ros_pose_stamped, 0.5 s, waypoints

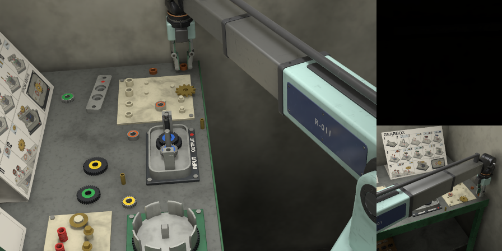R 798 -473 26, 0 0 -100, -79 -61 0, 21. Base. Camera -43 654 934, 47 -63 -62, -83 -56 -5
pose: {position: {x: 0.7977, y: -0.4731, z: 0.0259}, orientation: {x: -0.896, y: 0.443, z: 0.001, w: 0.000}}
gripper: {position: 0.0207}
base: {forward: 0.0000, left: 0.0000, turn_left: 0.000}

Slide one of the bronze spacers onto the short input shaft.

pose: {position: {x: 0.7574, y: -0.4037, z: 0.1130}, orientation: {x: -0.896, y: 0.443, z: 0.001, w: 0.000}}
gripper: {position: 0.0000}
base: {forward: 0.0001, left: -0.0001, turn_left: 0.000}
